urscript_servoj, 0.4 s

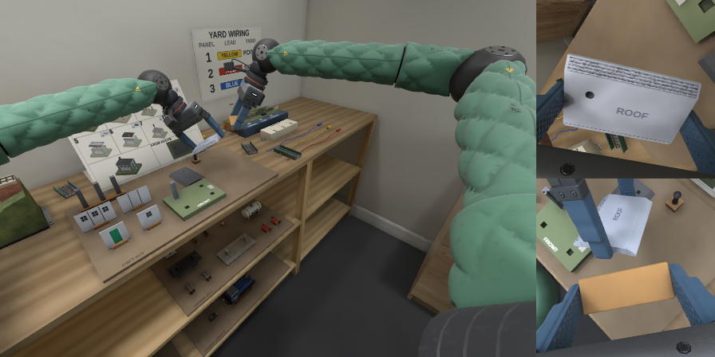R joints 116 58 -110 97 -58 67 -41, 822 -312 206, 14 49 -86, 96 -28 0, 79. L joints 95 12 -89 74 -62 68 21, 848 -222 146, -15 -54 -83, 56 64 -52, 105. Torso joints 505. Camera 141 -48 482, 72 -40 -57, -49 -87 0
servoj([2.0207, 1.0094, -1.9169, 1.6987, -1.0053, 1.1612, -0.7090]) # right
rq_move(72) # right
servoj([1.6501, 0.2104, -1.5511, 1.2979, -1.0840, 1.1946, 0.3654]) # left
rq_move(11) # left
set_torso([0.505])

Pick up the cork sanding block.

rq_move(94) # right
servoj([1.7515, 0.1828, -1.6904, 1.2835, -1.0110, 1.1764, 1.1728]) # left
rq_move(34) # left
